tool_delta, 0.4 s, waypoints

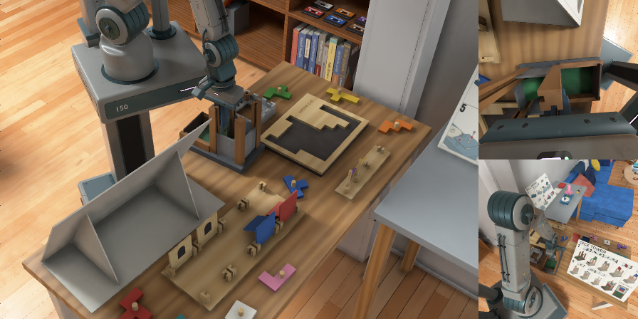R -37 976 1126, 0 100 -1, -84 1 55, 4. Base. Camera 1079, 1 71 71, 100 -1 0

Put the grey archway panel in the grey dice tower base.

R500500500500500500526
